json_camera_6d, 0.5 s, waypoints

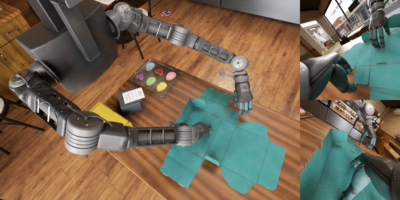R 231 173 848, 16 55 82, 80 -55 22, 96, tips 15 -12 123, 21 106 124, 4 107 125, -13 107 122. L 442 41 871, 15 74 65, -2 -66 75, 39, tips 15 -19 125, 21 -74 125, 4 -74 125, -12 -75 122. Base. Camera 839, -14 -56 -82
{"right": {"position": [0.231, 0.173, 0.848], "rotation": [-0.572, -0.625, 0.531, 0.804, -0.554, 0.215], "gripper": 0.096, "thumb": [0.015, -0.012, 0.123], "index": [0.021, 0.106, 0.124], "middle": [0.004, 0.107, 0.125], "ring": [-0.013, 0.107, 0.122]}, "left": {"position": [0.442, 0.041, 0.871], "rotation": [-0.988, 0.126, 0.087, -0.018, -0.660, 0.751], "gripper": 0.039, "thumb": [0.015, -0.019, 0.125], "index": [0.021, -0.074, 0.125], "middle": [0.004, -0.074, 0.125], "ring": [-0.012, -0.075, 0.122]}, "base": [0.000, 0.000, 0.000]}

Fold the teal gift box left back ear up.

{"right": {"position": [0.228, 0.182, 0.860], "rotation": [-0.570, -0.634, 0.523, 0.815, -0.516, 0.263], "gripper": 0.096, "thumb": [0.015, -0.011, 0.123], "index": [0.021, 0.107, 0.124], "middle": [0.000, 0.106, 0.127], "ring": [-0.013, 0.106, 0.121]}, "left": {"position": [0.440, 0.063, 0.890], "rotation": [-0.988, 0.125, 0.086, -0.018, -0.661, 0.750], "gripper": 0.039, "thumb": [0.015, -0.020, 0.124], "index": [0.021, -0.074, 0.125], "middle": [0.004, -0.073, 0.124], "ring": [-0.012, -0.074, 0.122]}, "base": [0.000, -0.001, 0.000]}
